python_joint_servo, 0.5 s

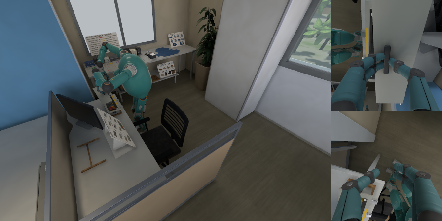R joints 102 76 -108 128 -93 61 33, 352 -242 891, 0 -1 -100, -79 -61 0, 31, tips 0 -25 145, 12 24 147, -12 23 147. L joints 75 72 -51 131 -85 96 95, 341 210 995, 2 1 -100, 94 33 2, 7, tips 0 12 145, 12 -12 146, -12 -12 146. Torso joints 479. Base. Camera 56 1615 1815, -21 -72 -66, -95 30 -3
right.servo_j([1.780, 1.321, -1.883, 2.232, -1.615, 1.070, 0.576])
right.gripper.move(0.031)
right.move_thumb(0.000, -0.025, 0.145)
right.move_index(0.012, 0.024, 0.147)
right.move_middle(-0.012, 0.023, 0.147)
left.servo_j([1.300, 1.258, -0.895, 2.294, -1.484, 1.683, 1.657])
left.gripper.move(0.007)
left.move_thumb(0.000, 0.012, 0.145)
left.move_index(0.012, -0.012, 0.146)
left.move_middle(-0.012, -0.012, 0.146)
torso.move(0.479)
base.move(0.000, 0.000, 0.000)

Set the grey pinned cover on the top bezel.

right.servo_j([1.778, 1.321, -1.883, 2.231, -1.616, 1.069, 0.575])
right.move_index(0.012, 0.023, 0.146)
left.servo_j([1.179, 1.007, -1.103, 2.316, -1.823, 1.613, 1.793])
left.gripper.move(0.000)
left.move_thumb(0.000, -0.014, 0.130)
left.move_index(0.012, 0.009, 0.136)
left.move_middle(-0.012, 0.009, 0.136)
